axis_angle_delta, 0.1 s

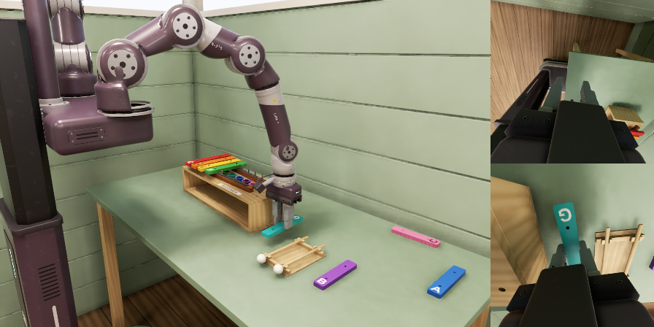R 437 -345 810, 2 0 -100, 8 -100 0, 29. L 142 444 1016, 0 0 -100, 100 -6 0, 37. Base. Camera -286 -1030 1298, 62 73 -30, 76 -65 0

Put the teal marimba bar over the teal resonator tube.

right position: 0.0 0.1 4.7; rotation: -0.01 0.06 1.00 9.6; gripper: 1.9
left position: 0.0 0.0 0.0; rotation: -0.84 -0.55 0.01 0.1
base: 0.0 0.0 0.0
